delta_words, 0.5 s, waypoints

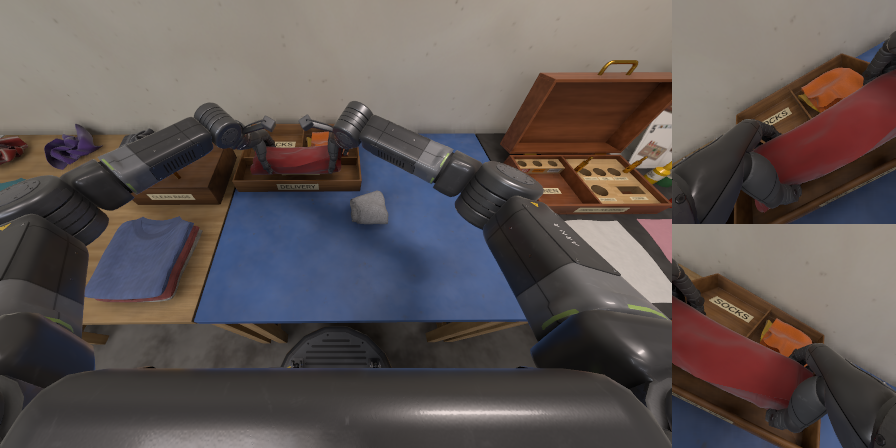R -14 474 545, -19 98 0, 0 0 100, 57, tips 15 10 124, 21 82 125, 3 82 125, -13 79 122, -27 78 109. L -200 476 544, 19 98 0, 0 0 -100, 58, tips 15 -11 125, 21 -84 126, 4 -84 125, -13 -78 122, -27 -80 109. Base. Head 0 54. Camera 554, 0 84 55, 100 0 0

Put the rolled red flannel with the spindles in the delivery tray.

R down 18 near 2 tipaway 0 close 15t501514499i500493500m500496499r500499500l500501500 L right 1 down 18 near 1 tipaway 0 close 15t501488499i500506500m500506499r500500500l500500500 B500500500
